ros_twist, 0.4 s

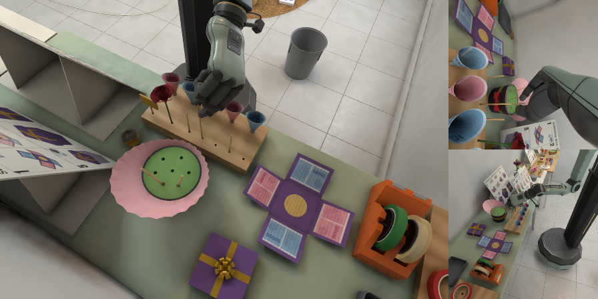R 619 95 936, 38 -53 -76, 90 42 15, 4, tips 19 39 148, 21 73 150, 8 53 89, -13 49 80. Camera 944 165 1369, -46 -2 -89, -12 99 4

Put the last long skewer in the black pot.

twist: {linear: {x: 0.008, y: -0.004, z: 0.000}, angular: {x: 0.00, y: 0.00, z: 0.00}}
gripper: {position: 0.004}
thumb: {thumb_x: 0.000, thumb_y: 0.000, thumb_z: 0.000}
index: {index_x: 0.000, index_y: 0.000, index_z: 0.000}
middle: {middle_x: 0.000, middle_y: 0.000, middle_z: 0.000}
ring: {ring_x: 0.000, ring_y: 0.000, ring_z: 0.000}
